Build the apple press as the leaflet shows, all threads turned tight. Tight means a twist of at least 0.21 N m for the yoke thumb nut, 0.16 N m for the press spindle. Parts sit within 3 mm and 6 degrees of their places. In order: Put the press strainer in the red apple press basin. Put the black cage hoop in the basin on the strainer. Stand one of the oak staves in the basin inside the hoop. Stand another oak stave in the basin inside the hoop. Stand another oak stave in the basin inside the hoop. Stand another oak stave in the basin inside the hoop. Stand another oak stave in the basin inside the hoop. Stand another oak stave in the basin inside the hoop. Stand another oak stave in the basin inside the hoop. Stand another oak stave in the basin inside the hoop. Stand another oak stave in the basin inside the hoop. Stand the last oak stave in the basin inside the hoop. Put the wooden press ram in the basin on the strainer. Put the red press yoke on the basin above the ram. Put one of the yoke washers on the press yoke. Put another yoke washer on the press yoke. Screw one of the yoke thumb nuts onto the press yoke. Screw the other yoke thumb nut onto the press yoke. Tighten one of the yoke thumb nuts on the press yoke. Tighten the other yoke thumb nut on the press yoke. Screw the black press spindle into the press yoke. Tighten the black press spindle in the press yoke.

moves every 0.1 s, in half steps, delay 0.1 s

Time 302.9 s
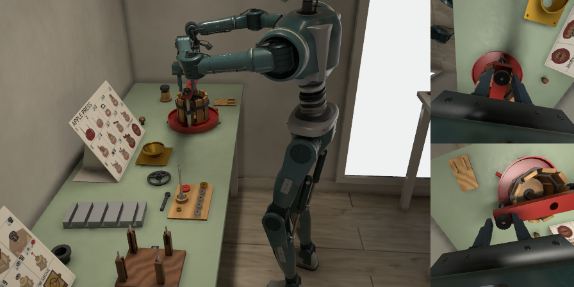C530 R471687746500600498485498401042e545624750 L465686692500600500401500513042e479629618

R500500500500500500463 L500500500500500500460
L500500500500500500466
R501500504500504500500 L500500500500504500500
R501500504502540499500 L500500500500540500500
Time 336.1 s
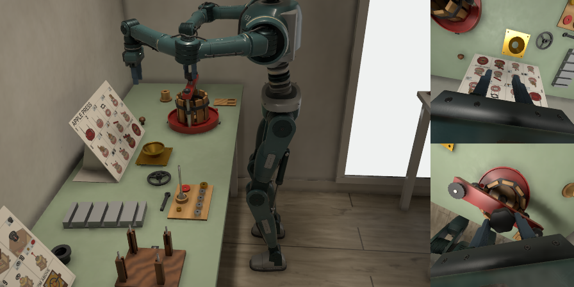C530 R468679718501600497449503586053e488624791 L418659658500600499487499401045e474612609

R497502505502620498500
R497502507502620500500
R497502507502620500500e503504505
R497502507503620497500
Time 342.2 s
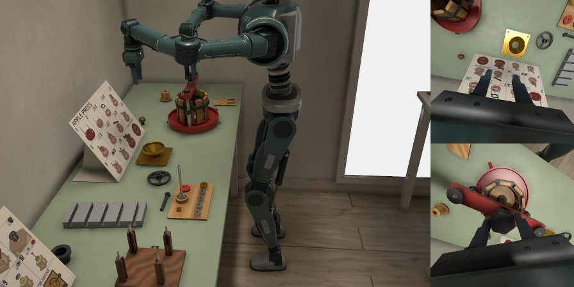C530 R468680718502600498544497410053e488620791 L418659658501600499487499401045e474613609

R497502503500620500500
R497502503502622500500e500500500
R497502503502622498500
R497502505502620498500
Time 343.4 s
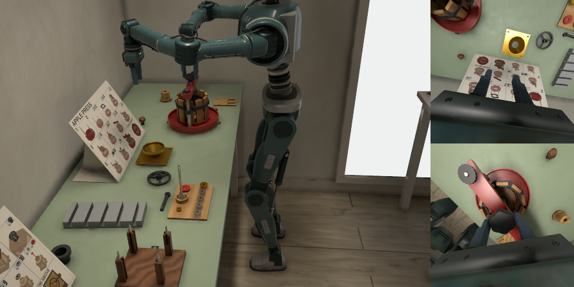C530 R467680718500600497420502559053e488622791 L418659658501600499487499401045e474613609

R503502505501620494500
R503502505501622496500
R503502503501622496500e500502502
R503500503501620496500
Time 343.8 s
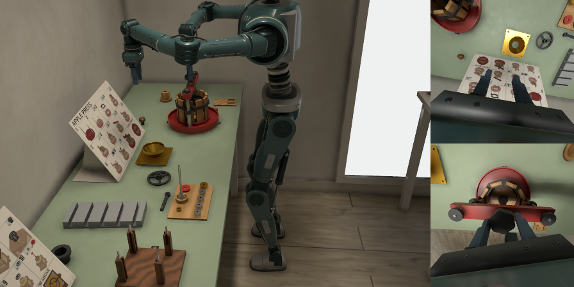C530 R467680718500600497496503600053e488622791 L418659658501600499487499401045e474612609

R503500503501620496500
R503500503502620498500
R502500502502620498500
R502500502502620498500e500500500
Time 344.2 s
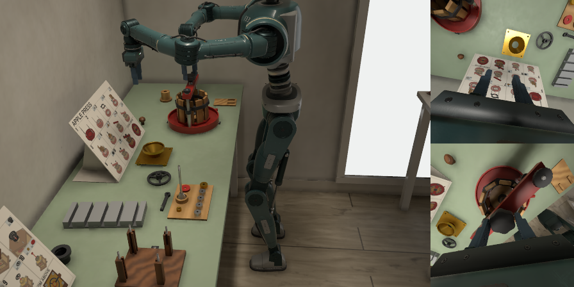C530 R467681719501600497574502567053e488623792 L418659658501600499487499401045e474613609

R502500502501616496500
R502500502501580496500
R502500502502534498500
R502500502502508498500
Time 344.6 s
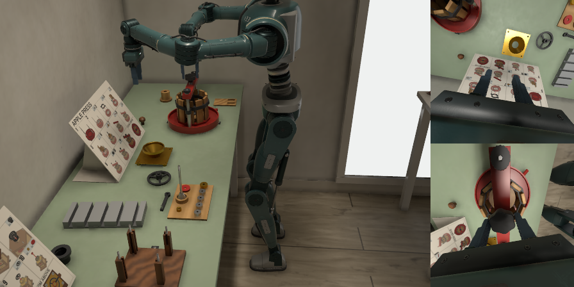C530 R467681719500600497600500505053e488624792 L418659658501600499487499401045e474613609

hold
R500500500502500498511
hold
hold
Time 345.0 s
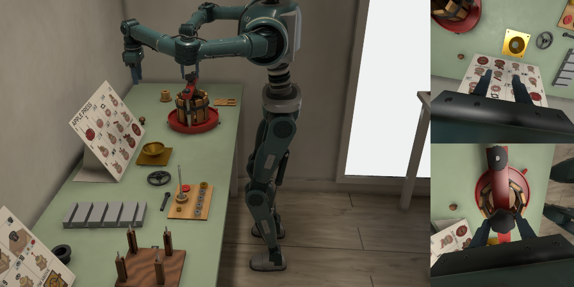C530 R467681719501600497600499503063e488624791 L418659658501600499487499401045e474613609

hold
R500500500500496500500
R502500500500460500500
R502500500498412500500
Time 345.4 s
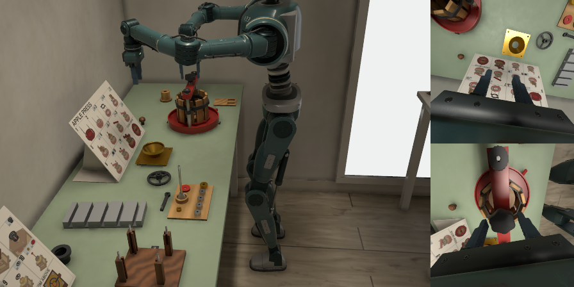C530 R467681719501600498600499508064e488624791 L418659658501600499487499401045e474613609

R500500500498386500500
R498500502498382502500
R500500500498380502500
R500500500498380502500e500490500
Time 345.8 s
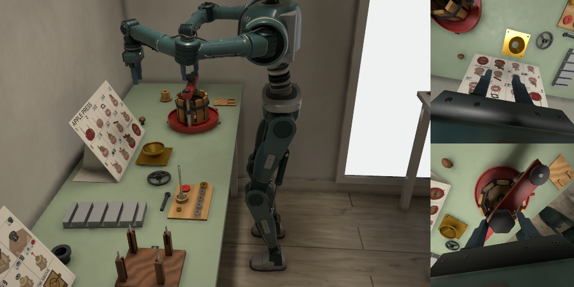C530 R467681719501600497554502584064e488623792 L418659658501600499487499401045e474613609

R500500500498380502500
R500500500498380502500
R502502500500380502500
R500500500500380502500
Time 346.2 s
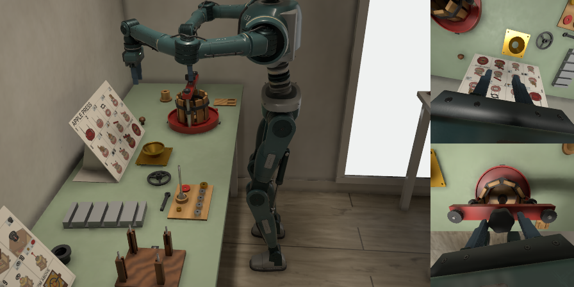C530 R468681719501600497469503595064e488622791 L418659658501600499487499401045e474612609

R500500500498380502500
R500500500498380500500
R500500500498380500500
R500500500498380502500
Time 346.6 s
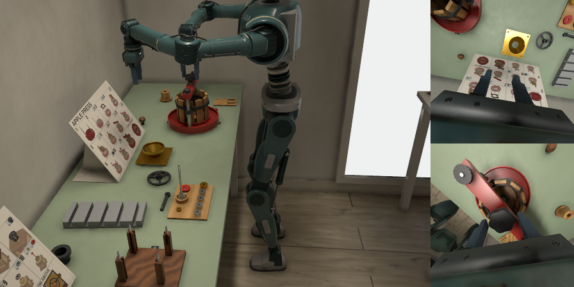C530 R468681719502600497411503546064e488621791 L418659658501600499487499401045e474612609

R500500500498380502500
R500500500498380502500
R500500500498380502500
R500500500500380502500
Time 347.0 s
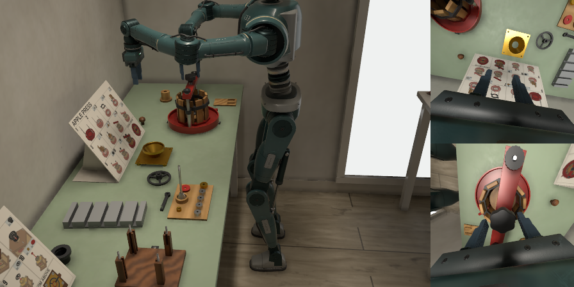C530 R468681719501600497408500460064e488621791 L418659658501600499487499401045e474612609

R500500500500380502500
R500500500498380500500
R500500500498380500500
R498500500498380502500
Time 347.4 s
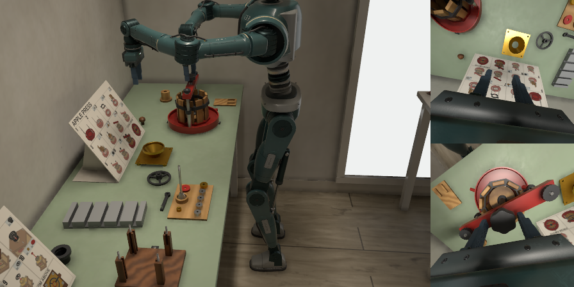C530 R468681719502600497473498404064e488621791 L418659658501600499487499401045e474612609

R500500500498380502500
R500500500500380502500
R500500500500380502500
R500500500498384502500
